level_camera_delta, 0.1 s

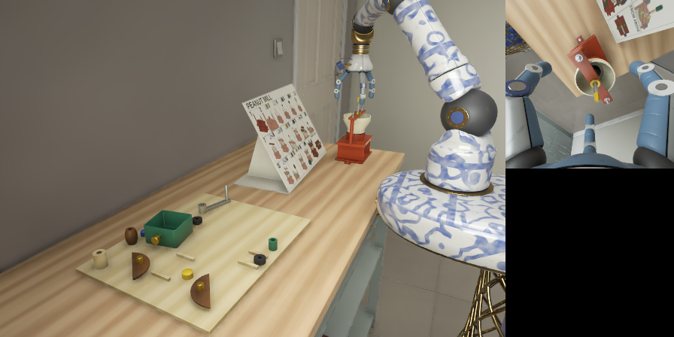R 370 238 1345, 0 100 2, 0 -2 100, 125, tips 0 -69 147, 62 36 147, -62 36 147. Base. Camera 475, -1 35 94, 100 2 0

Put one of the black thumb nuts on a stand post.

R474506459500503500484t500505500i491495500m509494500 B500500500
